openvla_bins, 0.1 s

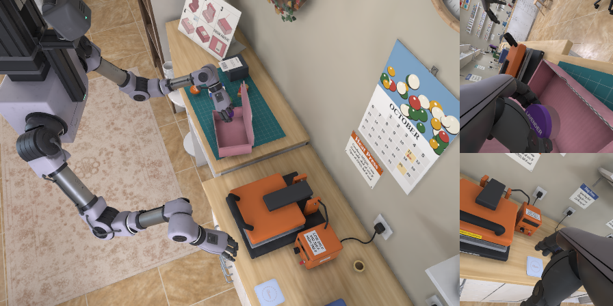R -42 329 1310, 3 55 83, 100 0 -3, 96, tips 15 -12 123, 26 105 124, 5 106 125, -16 106 122, -40 102 103. L -10 -185 1775, 45 45 77, -12 -83 55, 51, tips 15 -14 124, 23 -80 125, 5 -79 125, -12 -42 56, -28 -40 51. Base. Camera 1497, -3 -55 -83

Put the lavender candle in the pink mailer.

128 128 128 128 128 128 255 128 128 128 128 128 128 128 128 128 128 128 128 128 128 128 138 140 119 129 129 129 95 128 128 128 128 128 128 128 128 128 128 128 128 128 128 128 128 128 128
